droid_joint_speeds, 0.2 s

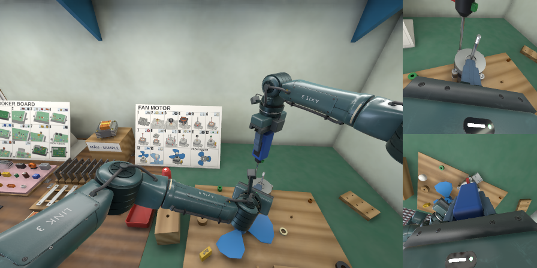R joints 96 23 -96 58 -84 91 0, 597 -182 241, 0 -1 -100, 57 -82 1, 42. L joints 72 -5 -112 77 2 -52 99, 532 -178 98, 78 -45 -44, -50 -86 -1, 0. Torso joints 437. Base. Camera 114 6 586, 84 4 -54, 5 -100 0

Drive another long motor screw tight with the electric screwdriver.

[-0.02, 0.01, 0.00, 0.02, -0.01, -0.02, 0.01, 0.71, 0.00, 0.00, 0.00, 0.00, 0.00, 0.00, 0.00, 1.00, 0.000, 0.000, 0.000, 0.00]
